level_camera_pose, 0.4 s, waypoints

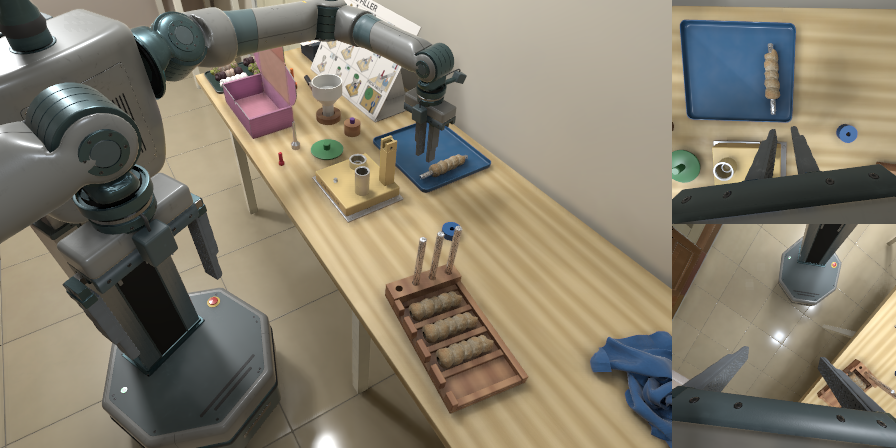R -220 475 319, 0 100 0, 56 0 83, 128. L 217 739 964, 5 100 3, 62 0 -79, 26. Base. Camera 872, -2 72 69, 100 3 0
R445619330500600500556500583128 L554685491505600503562500421026 B500500500

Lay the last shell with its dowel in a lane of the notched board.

L556700501513599508553500415026
